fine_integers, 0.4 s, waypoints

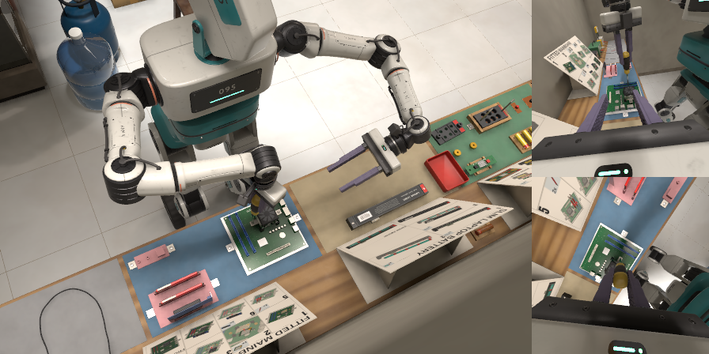R 410 -29 201, 0 0 -100, -93 -36 0, 28. L 448 209 225, -1 -90 -43, -100 1 0, 58. Base. Camera 770 -302 1335, -34 27 -90, 46 89 9
40975,-2900,20101,25863,-17803,-42,2819,44768,20902,22489,15212,-15400,9612,5801,0,0,0

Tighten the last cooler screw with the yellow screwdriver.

40863,-2913,20343,30810,-5971,-37,27,44743,20893,22523,15209,-15413,9615,5800,11,-6,-1
